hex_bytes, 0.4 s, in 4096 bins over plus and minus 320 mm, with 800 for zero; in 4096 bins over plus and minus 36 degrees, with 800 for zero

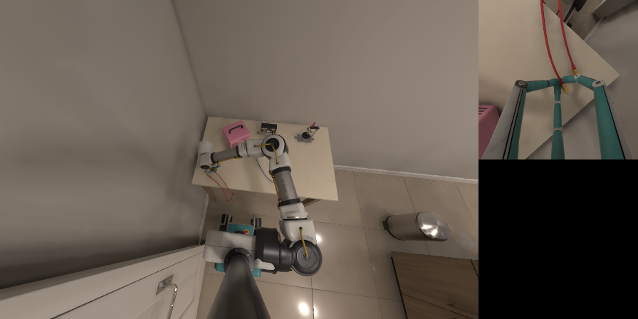R -186 1025 412, -3 100 1, -100 -3 -1, 3, tips 0 -2 198, 12 8 199, -6 1 199. Camera 1073, 0 90 43, 100 0 0

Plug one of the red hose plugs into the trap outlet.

7AB75C76E7A077B8C0EA1800800800800800800800800800
